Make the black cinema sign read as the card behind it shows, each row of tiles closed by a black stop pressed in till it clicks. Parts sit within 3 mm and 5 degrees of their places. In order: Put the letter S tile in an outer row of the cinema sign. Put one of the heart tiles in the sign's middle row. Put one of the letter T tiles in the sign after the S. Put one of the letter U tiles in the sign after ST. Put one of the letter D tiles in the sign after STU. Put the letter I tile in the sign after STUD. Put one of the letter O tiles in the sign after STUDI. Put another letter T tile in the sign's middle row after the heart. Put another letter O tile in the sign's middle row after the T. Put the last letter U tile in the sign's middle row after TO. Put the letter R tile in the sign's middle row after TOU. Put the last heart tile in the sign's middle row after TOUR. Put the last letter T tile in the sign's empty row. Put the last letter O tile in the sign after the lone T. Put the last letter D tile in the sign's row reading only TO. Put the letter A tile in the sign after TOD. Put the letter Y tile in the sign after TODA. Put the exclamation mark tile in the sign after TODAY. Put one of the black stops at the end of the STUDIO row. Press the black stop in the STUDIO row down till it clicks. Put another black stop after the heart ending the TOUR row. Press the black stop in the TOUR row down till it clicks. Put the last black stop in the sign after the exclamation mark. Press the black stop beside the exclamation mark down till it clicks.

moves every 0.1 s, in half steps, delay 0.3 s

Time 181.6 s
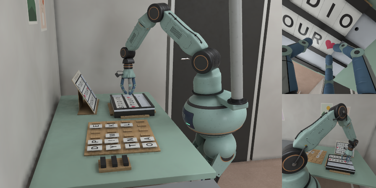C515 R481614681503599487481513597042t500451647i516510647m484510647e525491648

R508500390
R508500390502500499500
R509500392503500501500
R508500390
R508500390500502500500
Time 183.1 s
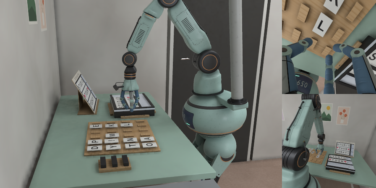C515 R487612590501600496484504599042t500451647i516510647m484510647e532474599

R507500393
R508500390500500500500
R508500390500500500500
R507500389501502502500
R505504390501502502500
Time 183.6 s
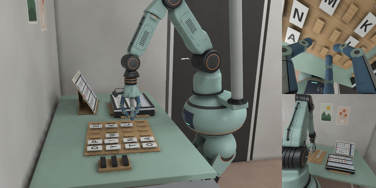C515 R489612563501600498485502599042t500451647i516510647m484510647e532476588

R506512396
R507536412500500500500
R504558436500500500500
R500560464
R500548488
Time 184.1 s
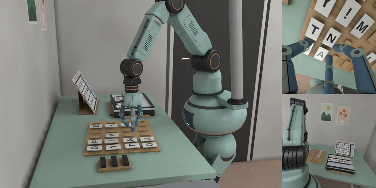C515 R490614534500600500486500599042t500451647i516510647m484510647e532482573

R500526500
hold
hold
hold
R501512502
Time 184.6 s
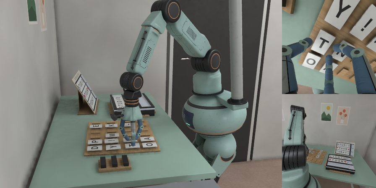C515 R491626528500600500486500599042t500451647i516510647m484510647e527492564

R501522502
R500526500
R500520500
R500512500
hold
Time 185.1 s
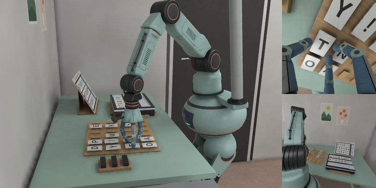C515 R491629528500600500486500599042t500451647i516510647m484510647e526494563

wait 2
Rt500506500
hold
Rt500506500
Rt500506500
Rt500506500
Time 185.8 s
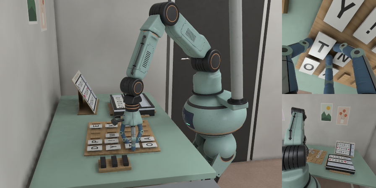C515 R491631528500600500486500599039t500455647i516510647m484510647e525495562

Rt500507499i501499499m500499500
Rt500508499i502498500m499497500
Ri502497499m499496499
Rt500508498m500496499
Ri500496499m501495499
hold
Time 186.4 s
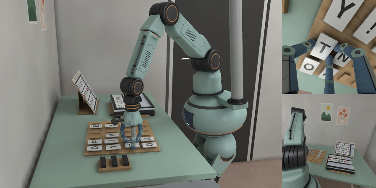C515 R491631528500600500486500599038t500459647i517511647m483511647e525495562

hold
R500482500
R499460503
R501434513
R501420528
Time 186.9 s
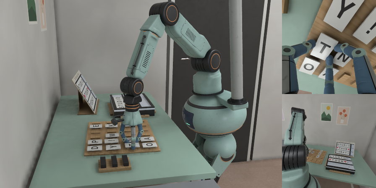C515 R491631528500600500486500599038t500459646i517511646m484511647e526494563

R502430558
R503454586
R502478603499500498500
R501494609497500499500
R502500610497500499500
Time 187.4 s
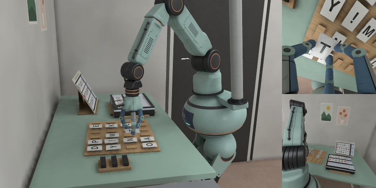C515 R491613537500600500486500599038t500459646i517511646m484511647e533481575

R504500609
R502500610
R501500609499500498500
R502502610499498498500
R502502610
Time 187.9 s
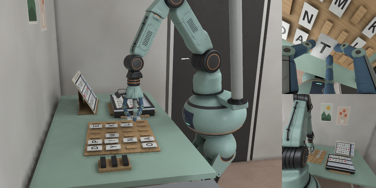C515 R492612564500600497486503599038t500459646i517511646m484511647e534475587

R502500610500500500500
R502500610499500498500
R502500610
R501500609500498500500
R502500610
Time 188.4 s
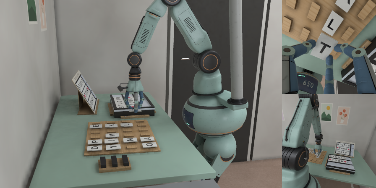C515 R493612596501600494485506599038t500459646i517511646m484511647e535472604

R501500612500500500500
R501500612499500498500
R501502609
R502502610
R501500612500498500500
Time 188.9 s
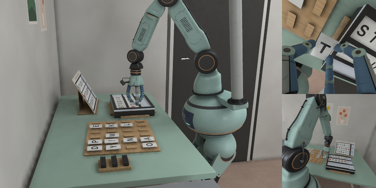C515 R493611623501600493485507599038t500459646i517511646m484511647e534473615

R501500612499498498500
R501500609499500498500
R501500612
R502500610500500500500
R502500610499498498500
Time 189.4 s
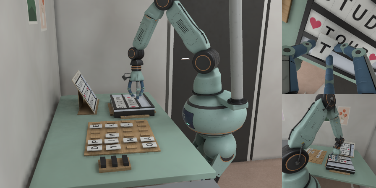C515 R494612653502600490484510598038t500459646i517511646m484511647e533476630

R502500610
R501500612499500498500
R501504609497500499500
R502514603
R502526592
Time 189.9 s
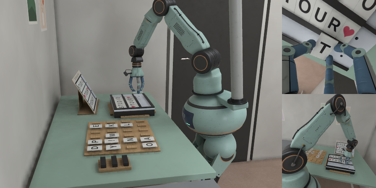C515 R495612686503599488483512598038t500459646i517511646m484511647e532486650

R500536555
R500538522
R499524503
hold
hold
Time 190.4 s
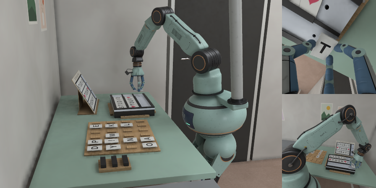C515 R495618708503599486483514598038t500459646i517511646m484511647e530498663

hold
R499506498
R499512498503498501500
R500514500
R500510500500500500500
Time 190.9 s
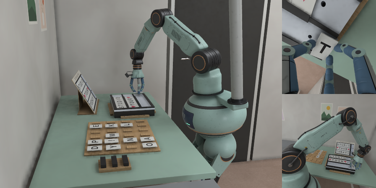C515 R495620708503599487483513598038t500459646i517511646m484511647e530498663

R500506500
hold
hold
Rt500494500i499498500m500499500
Rt500492501i499497501
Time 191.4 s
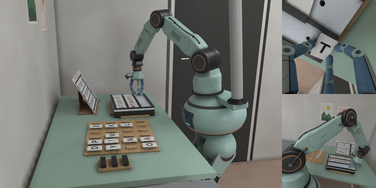C515 R495623708503599488483513598038t500459646i517511647m484511647e529499664

Rt500492501
Rt500493500i499498500
Rt500498499i500500499m500499500
Rt500501499i500501499
hold
hold
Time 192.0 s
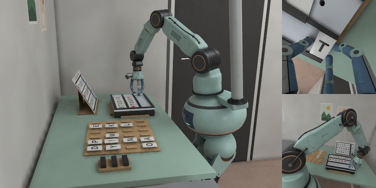C515 R495623708503599488483513598043t500449647i516508647m484510647e529499664

hold
R498492501
R499484498
R501488487498498501500
R505496475
R507500460
R510500449
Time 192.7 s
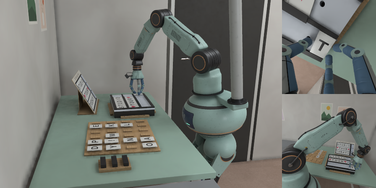C515 R495621708503599488483512598042t500451646i516509646m484509647e530498663

R512502445
R510500449
R507500460
R505500471
R502500484
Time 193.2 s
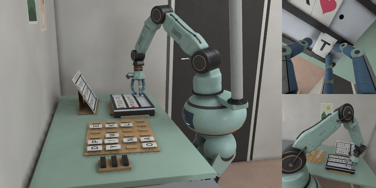C515 R497620697503599487482513598042t500451646i516509646m484509647e530493658

hold
hold
hold
R501482497
R501464490
R504462459
